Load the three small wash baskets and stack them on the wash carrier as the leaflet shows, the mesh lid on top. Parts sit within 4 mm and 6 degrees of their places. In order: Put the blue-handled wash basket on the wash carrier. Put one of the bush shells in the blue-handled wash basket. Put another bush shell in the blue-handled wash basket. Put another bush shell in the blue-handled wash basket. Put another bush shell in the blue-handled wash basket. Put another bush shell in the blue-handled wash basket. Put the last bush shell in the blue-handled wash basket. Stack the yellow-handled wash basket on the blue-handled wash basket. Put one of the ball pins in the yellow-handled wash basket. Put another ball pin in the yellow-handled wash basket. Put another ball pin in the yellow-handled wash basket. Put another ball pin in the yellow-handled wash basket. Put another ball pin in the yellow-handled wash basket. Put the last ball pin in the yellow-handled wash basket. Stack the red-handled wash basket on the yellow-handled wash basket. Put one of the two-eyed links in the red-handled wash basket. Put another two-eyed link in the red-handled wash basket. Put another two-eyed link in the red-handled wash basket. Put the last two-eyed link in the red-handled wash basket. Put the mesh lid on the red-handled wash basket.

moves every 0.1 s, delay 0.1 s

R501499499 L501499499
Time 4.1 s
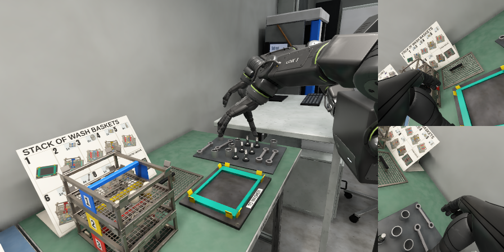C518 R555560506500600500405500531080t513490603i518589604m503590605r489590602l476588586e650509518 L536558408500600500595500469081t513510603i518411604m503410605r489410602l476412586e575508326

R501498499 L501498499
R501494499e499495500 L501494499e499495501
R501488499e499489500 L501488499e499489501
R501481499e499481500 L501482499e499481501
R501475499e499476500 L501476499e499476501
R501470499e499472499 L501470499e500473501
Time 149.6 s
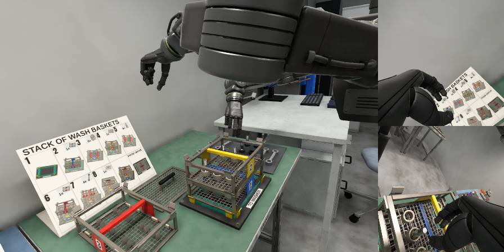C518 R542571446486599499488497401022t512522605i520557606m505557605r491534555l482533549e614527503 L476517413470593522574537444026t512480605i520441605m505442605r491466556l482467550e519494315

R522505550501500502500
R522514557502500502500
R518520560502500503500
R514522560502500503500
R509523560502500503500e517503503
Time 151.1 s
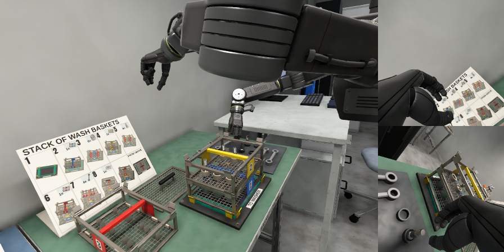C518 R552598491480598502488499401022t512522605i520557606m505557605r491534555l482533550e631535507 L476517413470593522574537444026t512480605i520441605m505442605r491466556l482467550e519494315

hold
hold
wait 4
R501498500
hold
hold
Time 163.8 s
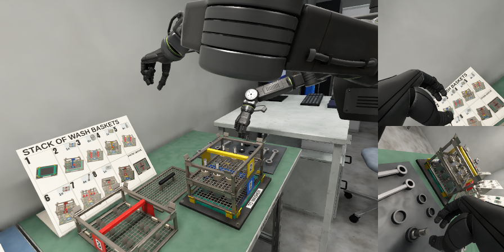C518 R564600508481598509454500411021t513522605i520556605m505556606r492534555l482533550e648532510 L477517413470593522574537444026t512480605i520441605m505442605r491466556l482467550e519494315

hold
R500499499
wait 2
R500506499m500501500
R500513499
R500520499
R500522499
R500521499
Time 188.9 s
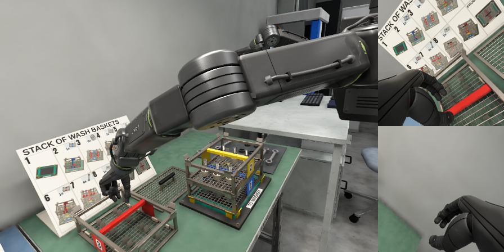C518 R560517525470593522426463555021t512523605i520556606m505556606r492534556l482533550e662509513 L447593386505599491586491450028t512481605i520440605m505441605r491466556l482467550e512512330

R502499500500500500500
hold
R501500500
hold
hold
hold
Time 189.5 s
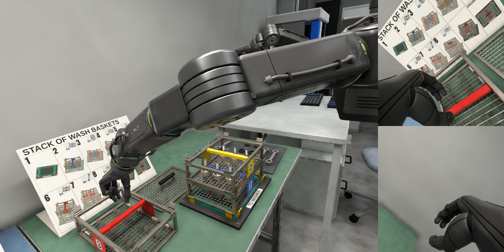C518 R560517526470593522426462556021t512523605i520556606m505556606r492534556l482533550e663509513 L447593386505599491586491450028t512481605i520440605m505441605r491466556l482467550e512512330

hold
R501499498
R501500498
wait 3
R501499499 L501509500
L500519500
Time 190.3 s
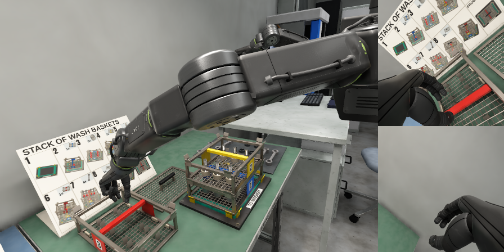C518 R560517525470593522426462556021t512523605i520556606m505556606r492534556l482533550e662509513 L447593386505599491586491450028t512481605i520440605m505441605r491466556l482467550e512512330

L500530500
L500534499
L501534499499499501500e498517519
L501531499
L501527500
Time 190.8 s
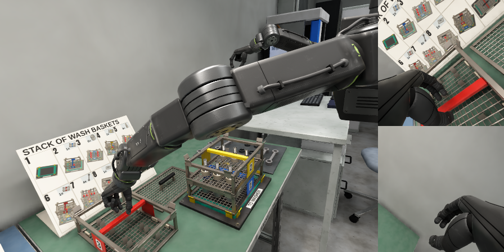C518 R560517525470593522426462556021t512523605i520556606m505556606r492534556l482533550e662509513 L446606386505599490587491451028t512481605i520440605m505441605r491466556l482467550e511519337

L501524500
L501516500
hold
hold
hold
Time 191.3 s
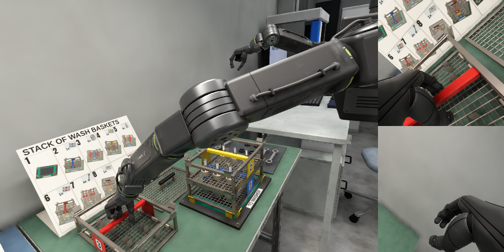C518 R560517525470593522426462556021t512523605i520556606m505556606r492534556l482533550e662509513 L446613386504599490587491451028t512481605i520440605m505441605r491466556l482467550e511523340

Lt500497500i500503500m500503500
Lt500494500i500505500m500505500
Li500505500m500505500
Lt500495500i500505500m500505500
Lt500495500i500505500m500505500
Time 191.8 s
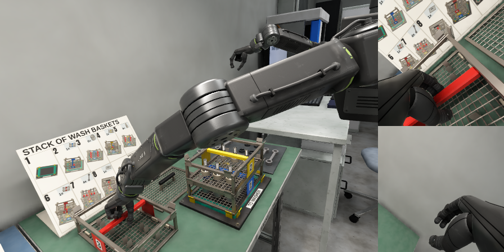C518 R560517525470593522426462556021t512523605i520556606m505556606r492534556l482533550e662509513 L446613386504599490587491451018t512476605i520445605m505445605r491466556l482467550e511523340

Lt500496500i500505500m500505500
Lt500495500i500505500m500505500
Lt500495500i500505500m500505500
Lt500495500i500506500m500505500
Lt500495500i500506500m500505500
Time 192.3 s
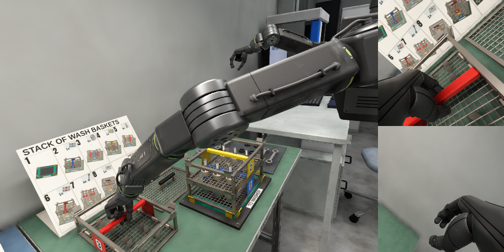C518 R560517525470593522426462556021t512523605i520556606m505556606r492534556l482533550e662509513 L446613386504599490587491451003t513468605i520453606m505454605r491466556l482467550e511523340

Lt500495500i500506500m500505500
Lt501494498i499503499m500503499
Lt503478489i497511494m499509494r500500498l500500498
Lt506464476i494521488m498515488
L502498499t507460470i493523485m498518486r500500498l501500498
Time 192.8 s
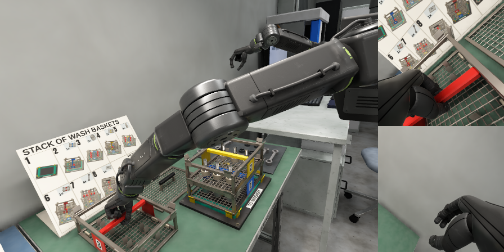C518 R560517525470593522426462556021t512523605i520556606m505556606r492534556l482533550e662509513 L446613386504599490587491451000t513465604i520457605m505459604r491466555l482467549e511523340

L502488499i495518489m498515489r500500498l501500498
L501474500t507463473i495518489r500500498
L501456500m499512492r500500498l500500498
L502442500501501500500t506466475i494520488m499513491r500500498l500500498e500469477
L505429501501505500500r500500498e501465475
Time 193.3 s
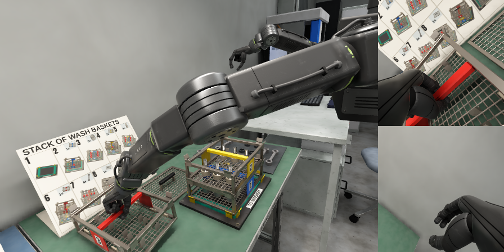C518 R559517525470593522426463556021t512523605i520556606m505556606r492534556l482533550e663509513 L446604386504599489587491451000t513460602i520457604m504463601r491465552l482467546e511517334

L507424503501510500500r500500498l500499498
L513425507501516500500
L519431511501520500500t505467476r500499498
L526438515501523500500
L532445518500524500500
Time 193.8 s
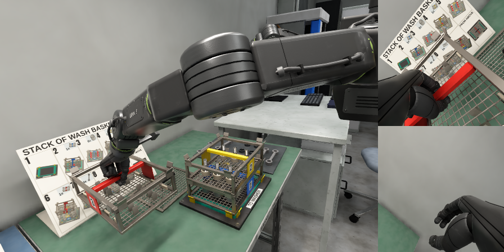C518 R560517525470593522426462556021t512523605i520556606m505556606r492534556l482533550e663509513 L451576388501599490574492434000t513460602i520458604m504463601r492465549l482466544e514506323

L538453521500524501500m499513490r500499498l500499499
L542460522500524501500
L545468523501524500500e504491493
L546474523501524500500e501493498
L546479524500524500500e500493501
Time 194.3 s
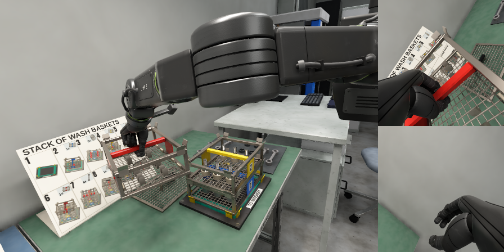C518 R560517525470593522426462556021t512523605i520556606m505556606r492534556l482533550e662509513 L467562398497599490548493413000t513460602i520458604m504463601r492464547l482465543e517502318

L547483523500524500500e499494503
L547486522500524500500
L548489522500524500500t505468477i494520488
L549491521500524499500
L550492521500523499500m499514489
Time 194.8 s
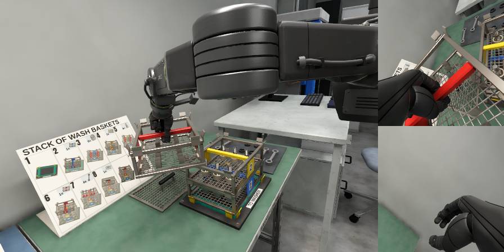C518 R560517525470593522426462556021t512523605i520556606m505556606r492534556l482533550e662510513 L483558406493599491519492402000t513460602i520458604m504463601r492464547l482465543e516501318

L551493521500524499500
L552494521500524499500
L554496522500524499500e493495517
Re498497500 L556496522500524499500
L558497523500524499500
